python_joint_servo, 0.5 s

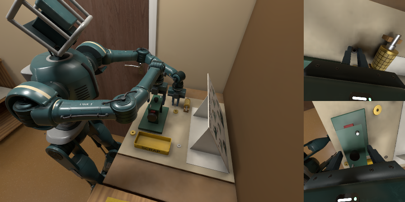R joints 90 -8 -85 71 -92 95 -5, 427 127 155, 0 0 -100, 100 -10 0, 75. L joints 77 44 -88 77 -97 81 -62, 540 282 27, 0 0 -100, 100 -9 0, 18. Torso joints 443. Base. Camera 512 -564 715, -12 77 -63, 99 17 2
right.servo_j([1.571, -0.147, -1.485, 1.243, -1.597, 1.651, -0.085])
right.gripper.move(0.075)
left.servo_j([1.348, 0.762, -1.544, 1.336, -1.699, 1.407, -1.083])
left.gripper.move(0.018)
torso.move(0.443)
base.move(0.000, 0.000, 0.000)

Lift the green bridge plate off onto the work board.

right.servo_j([1.574, -0.146, -1.484, 1.243, -1.596, 1.652, -0.085])
right.gripper.move(0.053)
left.servo_j([1.346, 0.761, -1.545, 1.336, -1.699, 1.407, -1.083])
left.gripper.move(0.010)
